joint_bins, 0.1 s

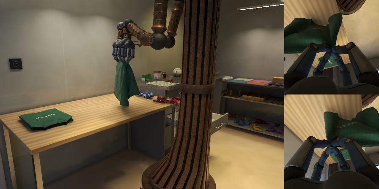R joints -15 7 -1 106 3 -107 -73, 584 -85 1220, 9 8 -99, -1 100 8, 8, tips 0 -15 174, 13 -2 173, -1 13 174, -10 3 172. L joints -66 -7 31 120 -3 -113 33, 440 58 1218, 8 7 -99, -100 1 -8, 7, tips 0 13 174, 14 0 174, 0 -13 173, -8 2 171. Torso joints 839. Base. Camera -333 1443 1319, 40 -89 -22, -91 -41 0

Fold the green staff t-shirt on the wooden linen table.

128 124 128 134 128 130 136 0 128 128 128 128 128 128 128 128 128 128 128 128 128 127 129 129 127 129 118 0 128 128 128 128 128 128 128 128 128 128 128 128 128 128 128 128
